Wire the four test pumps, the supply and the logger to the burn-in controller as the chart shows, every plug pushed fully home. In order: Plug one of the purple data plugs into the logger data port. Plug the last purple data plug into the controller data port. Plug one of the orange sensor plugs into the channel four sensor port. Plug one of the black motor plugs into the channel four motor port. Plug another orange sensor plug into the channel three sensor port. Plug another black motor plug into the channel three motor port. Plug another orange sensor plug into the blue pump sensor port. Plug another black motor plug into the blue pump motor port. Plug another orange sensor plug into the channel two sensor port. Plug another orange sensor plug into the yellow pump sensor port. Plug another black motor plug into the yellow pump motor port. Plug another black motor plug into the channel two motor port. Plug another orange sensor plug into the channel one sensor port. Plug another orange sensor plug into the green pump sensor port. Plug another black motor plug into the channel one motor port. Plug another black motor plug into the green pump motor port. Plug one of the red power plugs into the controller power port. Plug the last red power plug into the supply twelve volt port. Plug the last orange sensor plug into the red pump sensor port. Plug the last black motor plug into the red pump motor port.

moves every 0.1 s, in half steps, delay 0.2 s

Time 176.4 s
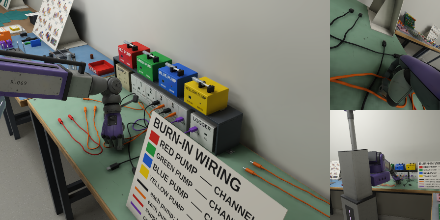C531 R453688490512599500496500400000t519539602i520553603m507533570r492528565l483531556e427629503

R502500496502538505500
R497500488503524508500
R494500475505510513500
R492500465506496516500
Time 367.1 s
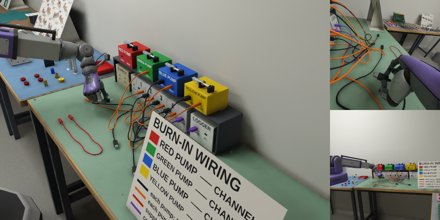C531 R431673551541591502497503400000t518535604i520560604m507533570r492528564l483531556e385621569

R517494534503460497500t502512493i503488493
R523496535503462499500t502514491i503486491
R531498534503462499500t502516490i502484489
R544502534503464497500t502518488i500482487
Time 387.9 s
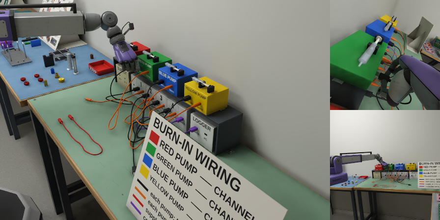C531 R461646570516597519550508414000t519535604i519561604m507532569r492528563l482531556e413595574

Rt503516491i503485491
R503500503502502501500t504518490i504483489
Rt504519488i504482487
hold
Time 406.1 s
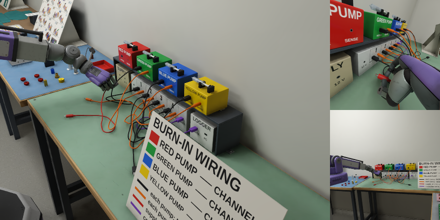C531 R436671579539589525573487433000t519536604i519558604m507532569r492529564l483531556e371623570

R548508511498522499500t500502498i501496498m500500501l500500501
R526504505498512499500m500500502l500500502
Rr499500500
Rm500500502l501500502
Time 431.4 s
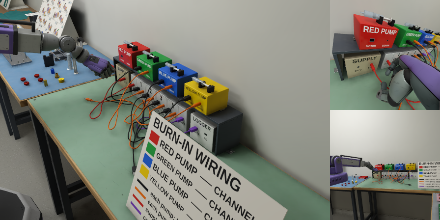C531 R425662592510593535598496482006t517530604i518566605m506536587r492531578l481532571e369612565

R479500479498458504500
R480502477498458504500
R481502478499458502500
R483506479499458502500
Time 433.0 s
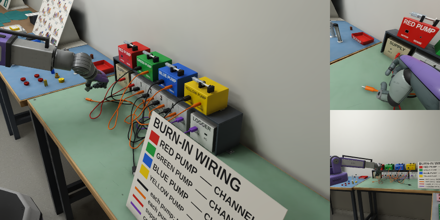C531 R414670575469592523559500581006t517530604i518566605m506536587r492531578l481532571e391618536

hold
R499502497
hold
hold
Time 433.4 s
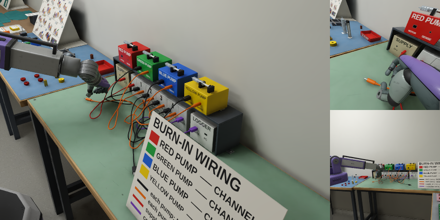C531 R413675573465591520549500587006t517530604i518566605m506536587r492531578l481532571e396623535

R485514508
R470532517
R464548521500498500500
R469552519
R480548510
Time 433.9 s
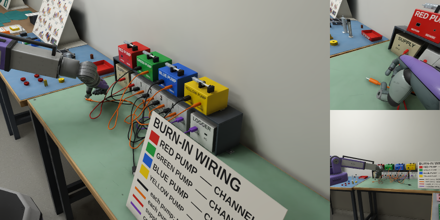C531 R411678575464591520549500587006t517530604i518566605m506536587r492531578l481532571e394626536

R489536504
R498520499
hold
Rt500503500i500497500
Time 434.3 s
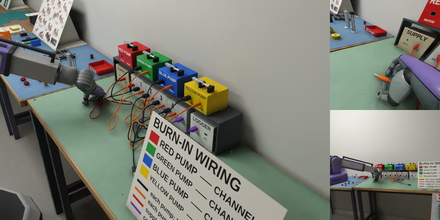C531 R406687578464591520548500587006t517530604i518565605m506536587r492531578l481532571e391634538

Rt500505500i500496500
hold
Ri500496500
Ri500496500
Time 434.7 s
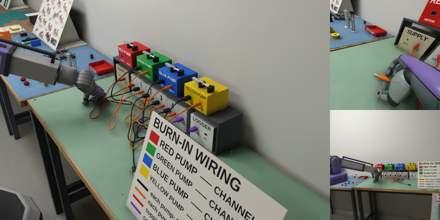C531 R407687578464591520548500588004t518531603i518564604m506536587r492531578l481532571e391634538

Rt499502501i500496500
Rt499503501i500496500
Ri500501501
Rt499502500i500497499m500500499l501500499
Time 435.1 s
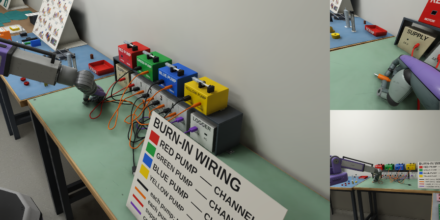C531 R406687577464591520548500588000t519534603i519559603m506536587r492531578l481532571e391634538

Rt499506498i501494497m500498496r500499496l501499496
Rt500508496i502491495m500498496l502499496
Rt500508497m500498496r500499496l502499496
Rm500498496r500499496l502500496
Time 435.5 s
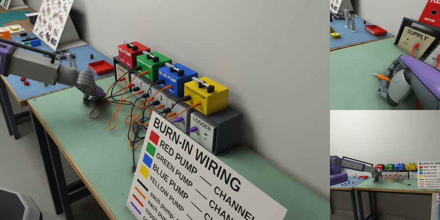C531 R406688577464591520548500588000t519536603i519558603m507535584r492531576l482532568e391634538

Rm500498496r500499496l501500496
Rt499508497i501491496m500499496r500499496l501499496
Rm500499496r500499496l501499496
Rm500499496r500499496l501500496
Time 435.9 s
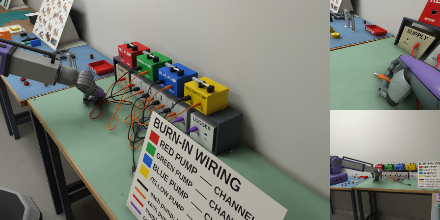C531 R406688577464591520548500588000t519537603i520558603m507533579r492530571l483531563e391634538

Rm500499496r500499496
Rm500499496r500499496
R497504501m500500497r500500496l500500499
R490490507500502500500
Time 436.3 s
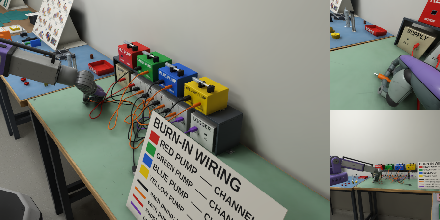C531 R406687577464591520548500588000t519537603i519558603m507532574r492528567l484531558e391634538

R480474515500506500500m500501498
R466462526502514501500t500507496i501493496m500501498r499501497
R456458533503520503500t500504497i501495497m500501498
R460454534505528504500t501503498i501496498m500501500r500500498
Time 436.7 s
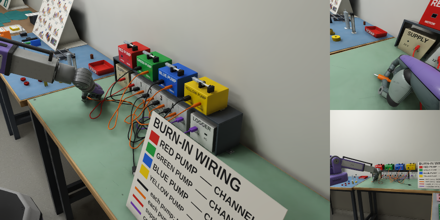C531 R404685579465591520551500586000t518537604i519557604m507532571r492528565l483531557e388632539

R473450529505534504500m500500501r500500499l501500502
R491448524505540504500t501504497i501495497
R508450517505540504500t500505497i501494496l501500501
R520452509506540505500t500506496i501493495m500500499
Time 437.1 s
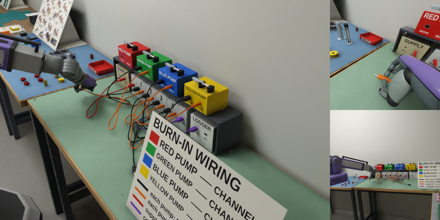C531 R398676586467590529567500574000t518537604i519558604m507533571r492529564l483531557e376625543

R526452505507540503500t500505497i501494497
R529452505505542503500t501504497i501495497
R529450505506542501500i501496498
R530452503506540501500i501495497
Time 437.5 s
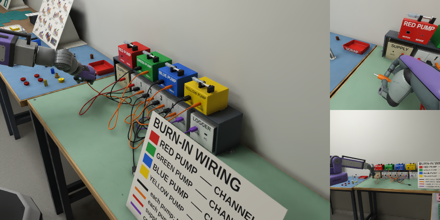C531 R402666589474588541585500553000t518537604i519558604m507533570r492529565l483530557e370617545

R528456502506540501500t500505497i501494497
R529456500505540503500t500506496i501493496
R527460499505542503500t500505497
R528460497506542501500t500506496
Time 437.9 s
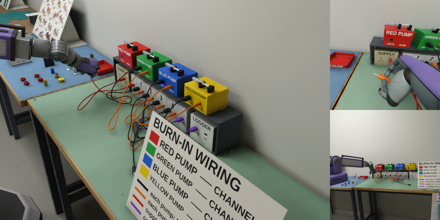C531 R408657590486586550596500527000t519537604i519558604m507533570r492529565l483530557e367611547

R529464496506542501500t501507496i502492496
R528466493508540502500t501508495i502491495
R528468491508540502500
R527470490506540501500
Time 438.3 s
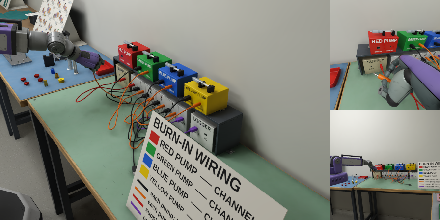C531 R416649590501583556600501496000t519537604i520557604m507533570r492529565l483530557e364604552

R527470488506542501500i501493495
R527470488507542499500i501492495
R527472488507542499500
R530474487507542499500
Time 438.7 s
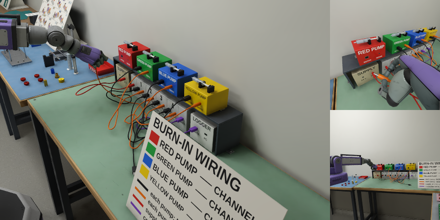C531 R421644588514581557596503472000t519537604i520557604m507533570r492529565l483530557e363601555

R530476487506542501500
R535484492502542501500
R539492496498542504500
R547506504491538509500
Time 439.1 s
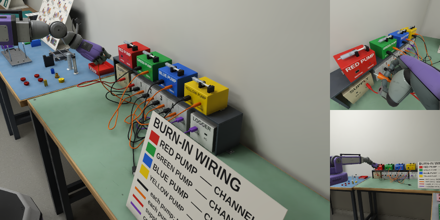C531 R427639586530578554585504447000t519537604i520557603m507533570r492529565l483530557e364598560

R549518509484534515500
R542528515480528519500
R531530514482524520500
R519524511484520519500t501507495i501493496
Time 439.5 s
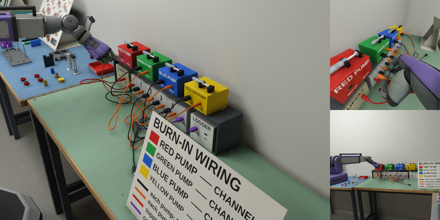C531 R437641587536584540569505427000t519537604i520557603m507533570r492529565l483530557e373597572

R510516507489514515500t501506496i500494497l500501500
R505508503t501505497i500495498
R500502500t500503498i500497499
Rm500500501l501500502
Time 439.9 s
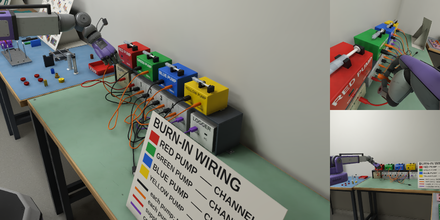C531 R440646589530591527558505419000t519537604i519558604m507533570r492529564l483531556e384598583

R497498497500500500500i501496498m500500502
R499498497
hold
hold
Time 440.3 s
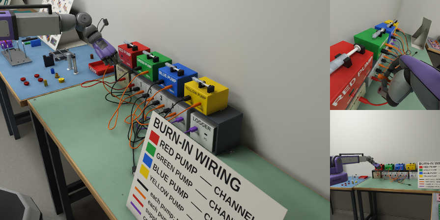C531 R440646589530591527558505419000t519537604i519558605m507533572r492529564l483531557e384598584

R509498504497498505500t501504497i501495497r499501499l501500502
R519498511494496508500m500500499l501500501
R522498515494496508500r500500498
R517498510
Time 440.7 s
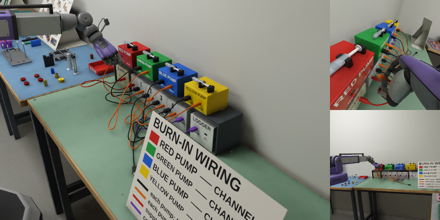C531 R441646590528592526559505419000t519537604i519558604m507533572r492529565l483531557e385598584

R512496508m500500499
R509496504500500500500l501500500
hold
hold
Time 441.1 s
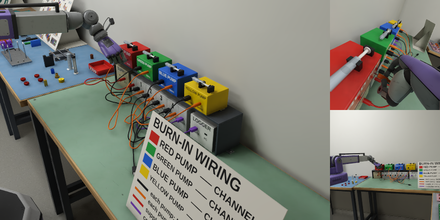C531 R445646592525594524560505420000t520537604i519558604m507533571r492529564l483531557e391597587

Rt500506497i501494496
Rt500504498i500495497m500500499
hold
hold
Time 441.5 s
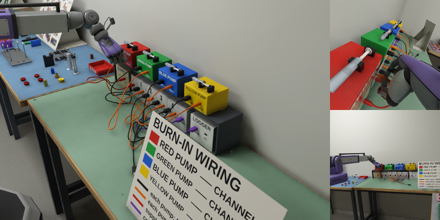C531 R445646592525594524560505420000t519537604i519558604m507533570r492529564l483531557e391597588

R500498500t501508496i502492496m500500501l500500501
R504498502t501511493i502489493
R505498503
R505498503t501514491i500487491
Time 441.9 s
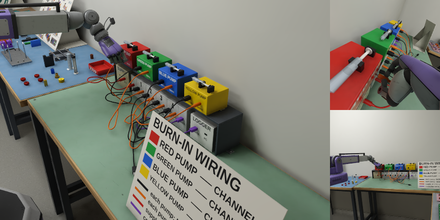C531 R445646592525594524560505420000t519537604i520557604m507533570r492529564l483531557e391597588

R505498504t502516489i498485488m500500499
R505498504t503518487i499483487
R505498503503502499500t504521484i502482486l501500500
R505500503504504500500t505523482i504481485
